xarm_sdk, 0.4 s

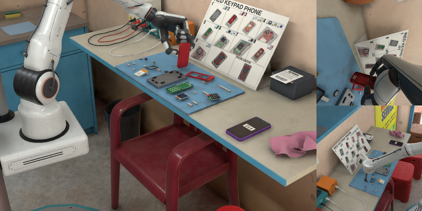R 693 142 89, 5 -73 -68, 100 7 0, 25, tips 24 36 155, 23 100 157, 9 64 89, -14 61 79, -31 59 72. Base. Camera -131 -1332 791, 37 79 -49, 90 -44 -2
arm.set_servo_cartesian([692.8, 141.5, 89.2, 179.7, 47.3, 93.6])
arm.set_gripper_position(155)
arm.move_thumb(24.2, 35.7, 154.9)
arm.move_index(23.3, 99.7, 157.0)
arm.move_middle(9.2, 63.8, 88.6)
arm.move_ring(-14.3, 61.0, 79.4)
arm.move_little(-31.2, 59.4, 72.4)
base.move(0.0, 0.0, 0.0)

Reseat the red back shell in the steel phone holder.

arm.set_servo_cartesian([691.9, 154.1, 90.7, 181.5, 56.3, 95.8])
arm.set_gripper_position(60)
arm.move_thumb(23.8, 40.8, 153.6)
arm.move_index(23.7, 94.9, 155.2)
arm.move_middle(9.2, 63.9, 88.5)
arm.move_ring(-14.9, 60.9, 79.4)
arm.move_little(-30.4, 58.7, 72.5)
base.move(-0.1, -0.2, 0.0)
